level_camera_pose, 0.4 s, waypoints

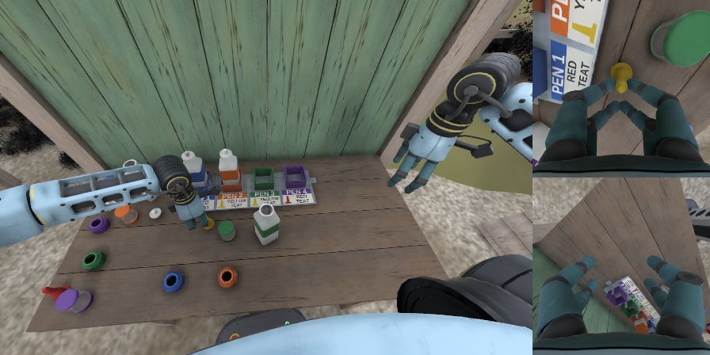R 329 374 305, -1 100 0, -49 0 -87, 67, tips 19 -42 131, 19 42 131, -19 42 131, -19 -42 131. L -206 565 276, 0 100 0, 41 0 -91, 11, tips 19 14 131, 19 -13 131, -19 -8 131, -19 4 131. Base. Camera 614, 0 79 61, 100 0 0
R582593326499600500451500413067t500500500i500500500m500500500r500500500 L448641319500600500541500409011t500500500i500500500m500500500r500500500 B500500500

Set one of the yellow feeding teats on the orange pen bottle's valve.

R582593326499600500451500413068t500499500 L449625321500600500559500419000t500494497i500509496m500510495r500489494
